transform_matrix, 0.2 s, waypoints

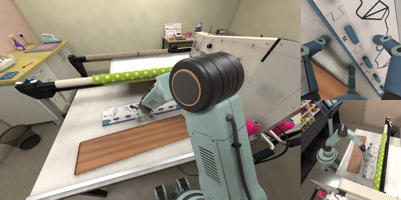R 516 126 26, 43 2 -90, 49 -85 21, 99, tips 0 -56 146, 50 29 146, -49 32 146. Base. Head -14 44. Camera 53 190 631, 70 -17 -70, -24 -97 0
matrix: 0.761 0.487 0.428 0.516 0.530 -0.848 0.023 0.126 0.374 0.209 -0.904 0.026; gripper: 0.099; thumb: 0.000 -0.056 0.146; index: 0.050 0.029 0.146; middle: -0.049 0.032 0.146
base: 0.000 0.000 0.000
head: -0.244 0.769

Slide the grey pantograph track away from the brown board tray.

matrix: 0.760 0.488 0.430 0.539 0.534 -0.845 0.016 0.126 0.371 0.217 -0.903 0.027; gripper: 0.101; thumb: 0.000 -0.059 0.147; middle: -0.052 0.027 0.147
